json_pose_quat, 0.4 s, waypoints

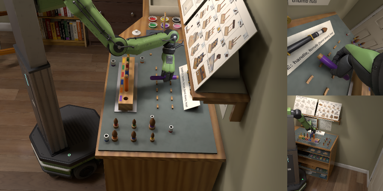R 451 -435 886, -6 23 -97, -45 -87 -18, 18, tips 15 30 124, 24 63 125, 6 62 125, -10 42 57. Base. Camera -360 -1404 1972, 41 59 -70, 84 -54 4
{"arm": {"position": [0.451, -0.435, 0.886], "rotation": [0.104, -0.966, 0.228, 0.058], "gripper": 0.018, "thumb": [0.015, 0.030, 0.124], "index": [0.024, 0.063, 0.125], "middle": [0.006, 0.062, 0.125], "ring": [-0.010, 0.042, 0.057]}, "base": [0.000, 0.000, 0.000]}

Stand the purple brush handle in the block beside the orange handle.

{"arm": {"position": [0.415, -0.434, 0.904], "rotation": [0.076, -0.990, 0.082, 0.082], "gripper": 0.003, "thumb": [0.017, 0.047, 0.118], "index": [0.023, 0.055, 0.123], "middle": [0.006, 0.054, 0.122], "ring": [-0.010, 0.042, 0.056]}}
